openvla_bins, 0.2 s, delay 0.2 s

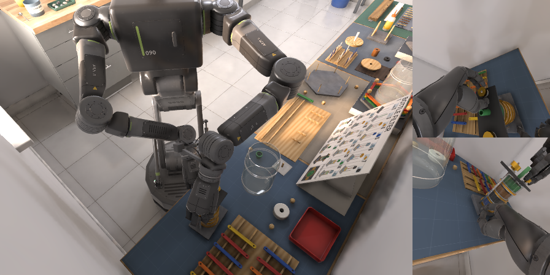R -20 196 963, 8 75 66, 29 62 -73, 0, tips 32 78 95, 29 110 121, 6 40 64, -10 37 59, -22 37 54. L -22 217 746, 3 61 79, 37 -74 56, 29, tips 15 -25 124, 24 -68 125, 6 -68 125, -10 -40 62, -22 -40 55. Base. Camera 893, -2 -61 -79

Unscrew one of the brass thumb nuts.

128 128 128 128 128 128 0 128 128 128 128 128 128 128 128 128 128 128 128 128 128 128 128 129 128 129 161 170 78 128 128 128 128 128 128 128 128 128 128 128 129 128 127 129 128 128 128
